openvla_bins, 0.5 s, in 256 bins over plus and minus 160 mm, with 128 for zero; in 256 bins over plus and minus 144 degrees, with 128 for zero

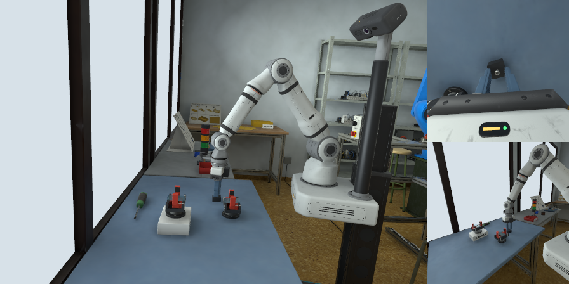R 16 216 1232, -6 98 18, 20 -16 97, 28. Base. Camera 469, 6 -98 -18

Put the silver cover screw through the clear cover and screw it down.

128 128 128 128 128 128 0 128 128 128
